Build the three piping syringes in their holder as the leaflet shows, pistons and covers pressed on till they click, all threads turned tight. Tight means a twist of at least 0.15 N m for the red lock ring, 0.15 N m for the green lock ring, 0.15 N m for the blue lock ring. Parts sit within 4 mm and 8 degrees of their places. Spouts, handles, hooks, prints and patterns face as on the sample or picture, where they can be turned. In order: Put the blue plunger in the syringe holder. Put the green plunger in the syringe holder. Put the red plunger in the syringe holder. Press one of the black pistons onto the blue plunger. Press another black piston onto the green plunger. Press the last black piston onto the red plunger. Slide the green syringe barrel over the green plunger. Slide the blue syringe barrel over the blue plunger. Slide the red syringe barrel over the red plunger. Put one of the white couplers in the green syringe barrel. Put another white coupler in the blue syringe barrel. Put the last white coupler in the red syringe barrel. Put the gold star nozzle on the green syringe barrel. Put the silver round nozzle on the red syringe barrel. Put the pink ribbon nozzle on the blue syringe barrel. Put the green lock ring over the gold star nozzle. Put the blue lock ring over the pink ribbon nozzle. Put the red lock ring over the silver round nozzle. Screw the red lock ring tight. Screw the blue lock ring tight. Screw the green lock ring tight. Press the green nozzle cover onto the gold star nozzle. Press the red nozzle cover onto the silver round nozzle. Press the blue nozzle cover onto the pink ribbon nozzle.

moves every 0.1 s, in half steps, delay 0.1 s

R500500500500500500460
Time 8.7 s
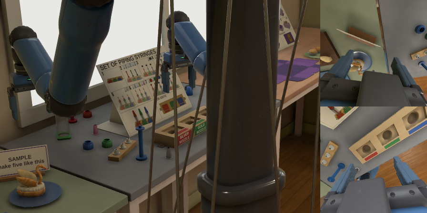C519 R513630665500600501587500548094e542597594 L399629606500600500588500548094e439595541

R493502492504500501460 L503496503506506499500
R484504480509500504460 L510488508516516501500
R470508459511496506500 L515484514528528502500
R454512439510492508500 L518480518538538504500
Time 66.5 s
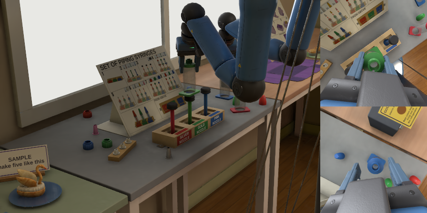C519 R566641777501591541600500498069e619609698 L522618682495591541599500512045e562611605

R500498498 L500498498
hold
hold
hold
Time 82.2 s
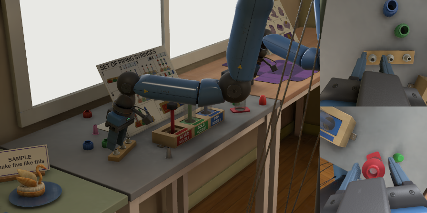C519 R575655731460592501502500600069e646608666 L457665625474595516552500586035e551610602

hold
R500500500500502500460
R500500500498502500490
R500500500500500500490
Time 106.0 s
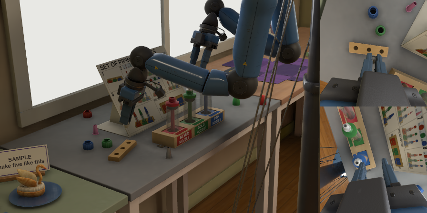C519 R530622714467591477429491570040e617609708 L468646639472595512540500592011e558611612

R437464609500518516500 L587432550500512500500
R432464606499518514500 L597448554500510498500
R427466601497518514500 L600458557500510498500
R422466593495518511500 L597468554500510498500
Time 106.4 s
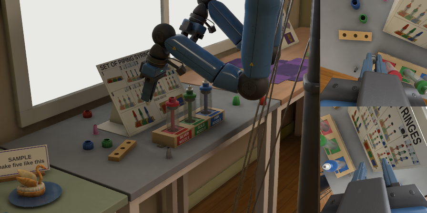C519 R516614738453586481440484579040e599611712 L487632650472595514547501588011e567611610

R415464588494516507500 L588476548500508498500
R409462580493514505500 L564492535
R406464574489514502500 L536506520
R401470568488514497500 L514508509
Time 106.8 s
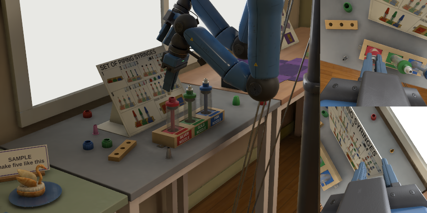C519 R494605759447583482452488587040e574607731 L504628660473595515551501586011e573611606

R398474562487512495500 L505504503
R400494556486510497500 L502502500
R407522551489512504500
R423558542490514508500
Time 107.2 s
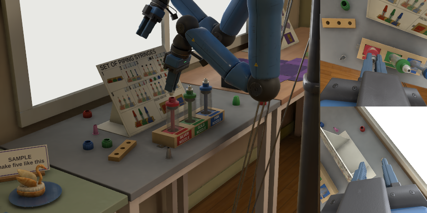C519 R475603771447582478458497591040e561599741 L504629660474595515551500586011e574611606

R442590532492514508500
R463612520494512509500
R482622508496510507500
R494628501
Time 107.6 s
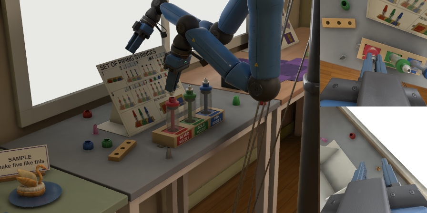C519 R463623777440577478466501594040e559597743 L505629660474595515551500586011e574611606

R498628498
R501628496
R503622497
R503598497
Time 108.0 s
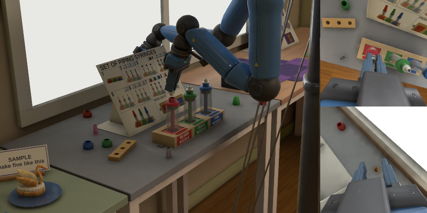C519 R462650778439577479468501595040e561599741 L505629660474595515551500586011e574611606

R503566497
R503536497
hold
hold
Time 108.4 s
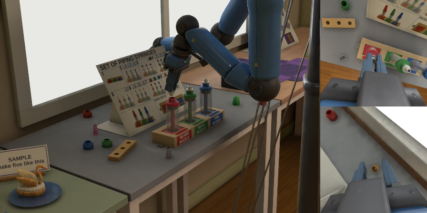C519 R463663778439577479468500595040e560598743 L505629660474595515551500586011e574611606

hold
R500500498
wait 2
R498500498
hold
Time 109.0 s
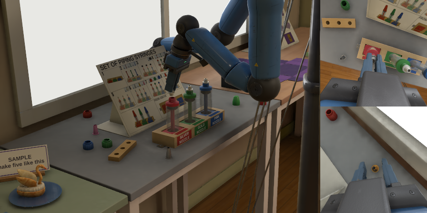C519 R463663777439577479468500595040e560598742 L505629660474595515551500586011e574611606

hold
hold
R502518500 L502504498
R502534498 L504510499502502500500
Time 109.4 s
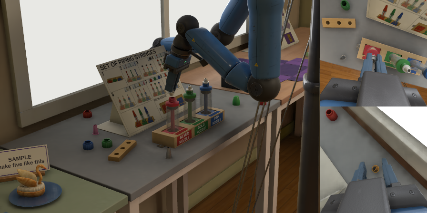C519 R462663777439577479468500595040e560598742 L505629660474595515551500586011e574611606

R502538498 L504512499
R500534498500500502500 L500512500
R502522500 L500512500
L500510500
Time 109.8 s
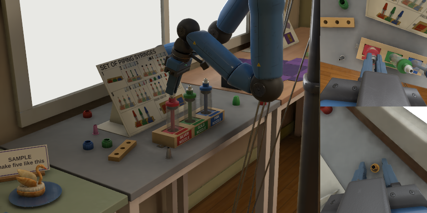C519 R463672777439576479468500595040e557596744 L505632660474595516552500586011e576611604

R500498500 L500508500
L500506498
hold
hold
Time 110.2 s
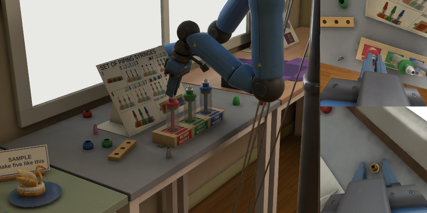C519 R463672777439576479468500595040e557596744 L505633660473595517552500586011e576611604

L500502500
hold
R500500500500500500460 L500502500500500500520
hold
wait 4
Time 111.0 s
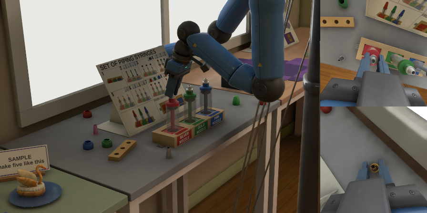C519 R463672777439576479468500595018e557596744 L505634660473595516552500586028e577611603

R500496500 L500496500
R500478500 L502484500
R502456498 L501472494500498500509
R500422500 L498474473498496500500
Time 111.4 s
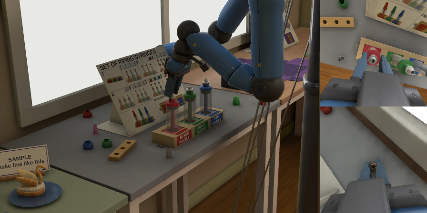C519 R463668777439576479468500595016e559597743 L505631660473595516552500586031e576611604

R500392500 L493484447500494500500
R500376498 L489498418500488500500
R500372498 L488514397500482502500
R501372496 L488534395500478502500
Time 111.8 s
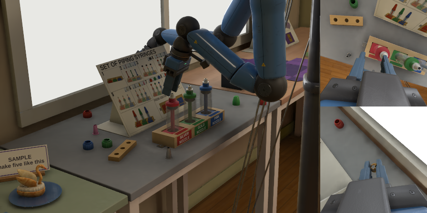C519 R463648777439576480468500595016e562600740 L504629649473595515547500588040e580611603

R501374494 L489554403500478502500
R507376485498496500500 L489576422500478502500
R517382471498494500500 L492594443499478504500
R530398445500492498500 L496604464499478504500
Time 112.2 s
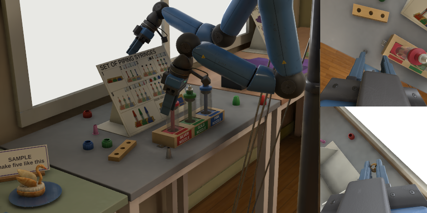C519 R465617774439576479467500594016e560598741 L501643627469595510530500595040e595607603

R544422422500492498500 L498602479500482502500
R554452403500492500500 L498578489500490502500
R562482393498492500500 L499548496500496502500
R565506389498490500500 L502524498
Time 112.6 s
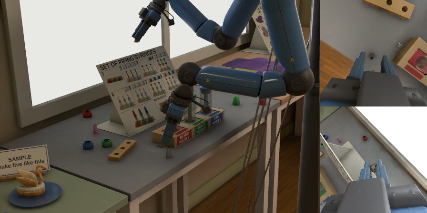C519 R475602757440577477462499593016e567604733 L500662623467594507520500598040e598607603

R563522389498490500500
R563530391498490500500
R563532391498490500500 L500498502
R563532389500492500500
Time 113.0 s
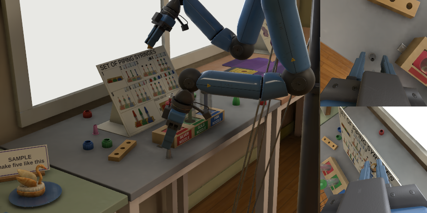C519 R489607733442577472457500590016e583610720 L500664622467594506519500598040e598607603

R565530389500492500500
R565530391498492500500
R564530393498492500500
R564532395498492500500
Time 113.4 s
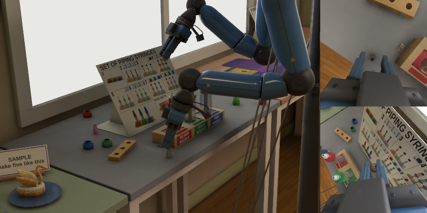C519 R502613712444577470453500588016e600611713 L500664623467594506519500598040e598607603

R562534397500492500500
R559536400500492500500
R552536411
R536534438
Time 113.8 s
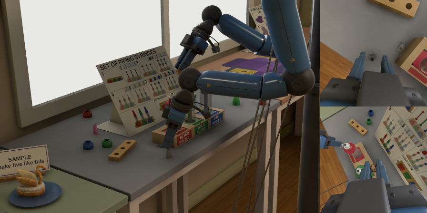C519 R516620689445577467448500585016e620609715 L500664623467594506519500598040e598607603

R520528465
R507516485
hold
hold
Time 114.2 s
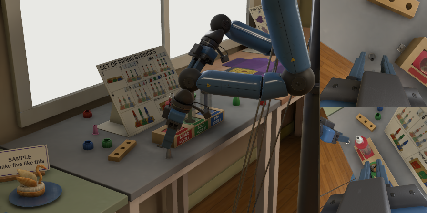C519 R521626680446577466447500585016e625607722 L500664623467594506519500598040e598607603

R500500500
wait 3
L500500498
hold
hold
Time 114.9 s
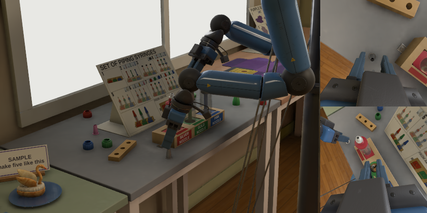C519 R521626680446577466447500585016e625607722 L500664622467594506519500598040e598607603

hold
R501500496500498502500 L502516498
R501500494 L504534499
R501506496 L504540499
R500510498 L502536498502500500500
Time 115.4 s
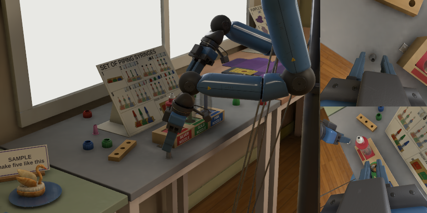C519 R521626679445576465446500584016e626606722 L501669622467594506519500598040e599606603

R500514500 L500520498
R500514500 L500506500
R500514500
R500514500
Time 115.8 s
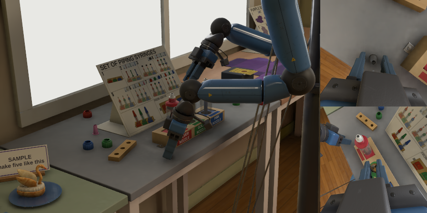C519 R521629679445576465446500584016e626606722 L501673622467594507519499598040e599606604

R502510500
R500506500
hold
hold
